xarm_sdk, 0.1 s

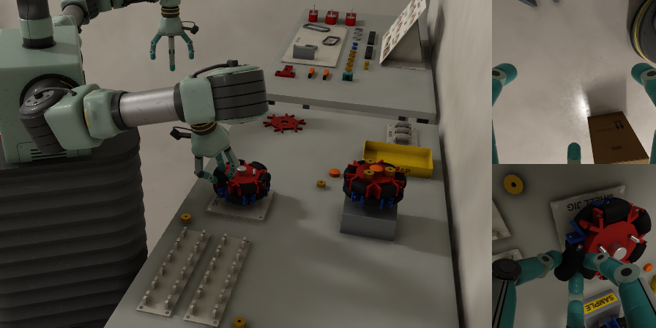R 399 -89 953, 30 17 -94, 89 32 34, 23, tips 0 -23 147, 14 11 150, -14 11 150. L 397 609 999, 0 0 -100, -16 -99 0, 133, tips 0 75 147, 64 -37 147, -65 -37 146. Base. Camera 118 -1229 1651, 25 83 -50, 96 -27 2
right.set_servo_cartesian([398.7, -88.9, 953.2, 160.1, -3.2, 110.7])
right.set_gripper_position(139)
right.move_thumb(0.0, -23.4, 146.6)
right.move_index(14.2, 10.8, 149.6)
right.move_middle(-13.9, 11.0, 149.8)
left.set_servo_cartesian([397.1, 609.2, 998.8, 179.8, 0.1, -9.3])
left.set_gripper_position(797)
left.move_thumb(0.0, 74.8, 146.7)
left.move_index(64.3, -37.3, 146.6)
left.move_middle(-64.9, -37.2, 146.3)
base.move(0.0, 0.0, 0.0)

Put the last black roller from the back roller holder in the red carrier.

right.set_servo_cartesian([414.3, -62.6, 941.2, 157.9, -0.3, 119.8])
right.set_gripper_position(50)
right.move_thumb(0.0, -11.7, 141.8)
right.move_index(9.4, 4.4, 147.6)
right.move_middle(-9.2, 4.4, 146.8)
left.set_servo_cartesian([397.1, 609.1, 998.9, 179.9, 0.1, -9.3])
left.set_gripper_position(798)
left.move_thumb(0.0, 74.7, 146.7)
left.move_index(64.4, -37.5, 146.5)
left.move_middle(-65.0, -37.7, 146.2)
base.move(0.0, 0.1, 0.0)
